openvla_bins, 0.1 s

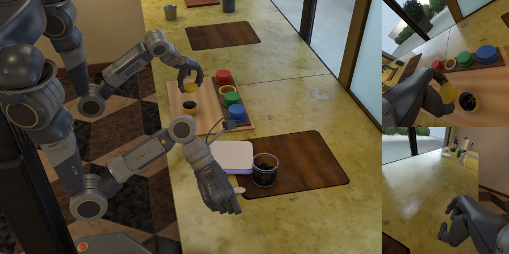R 113 194 999, 44 62 65, 24 61 -75, 12, tips 17 28 106, 18 66 108, 6 43 75, -10 40 66, -21 39 59. L -3 -147 1423, 4 77 63, -77 43 -47, 51, tips 15 -14 124, 24 -79 125, 6 -81 125, -10 -42 56, -22 -42 51. Base. Camera 887, -5 -77 -63

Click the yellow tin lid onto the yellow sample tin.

128 128 128 128 128 128 32 128 128 128 128 128 128 128 128 128 128 128 128 128 128 128 128 131 126 128 128 128 97 128 128 128 128 128 128 128 128 128 128 128 128 128 128 128 128 128 128
